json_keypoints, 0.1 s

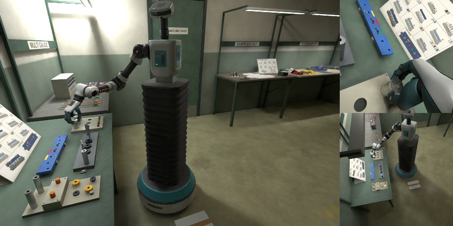R 459 -474 71, 0 0 -100, 97 -25 0, 27, tips 16 25 124, 24 67 125, 7 67 125, -10 40 63, -21 39 57. Base. Camera 1219 489 555, -87 -32 -38, -35 94 0
{"arm": {"points": [459.1, -474.7, 191.2, 436.0, -468.5, 71.3, 481.4, -480.1, 71.1], "thumb": [15.5, 24.9, 123.8], "index": [24.4, 66.8, 125.0], "middle": [6.5, 66.9, 125.0], "ring": [-9.6, 40.2, 63.0], "little": [-20.9, 39.2, 56.5]}, "base": [0.0, 0.0, 0.000]}

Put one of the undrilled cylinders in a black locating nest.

{"arm": {"points": [459.5, -474.8, 207.5, 443.6, -470.4, 87.5, 474.9, -478.4, 87.4], "thumb": [18.5, 58.5, 111.0], "index": [20.9, 48.8, 119.2], "middle": [5.2, 49.7, 118.0], "ring": [-9.7, 40.2, 60.7], "little": [-20.0, 39.9, 54.3]}, "base": [0.1, 0.0, 0.000]}
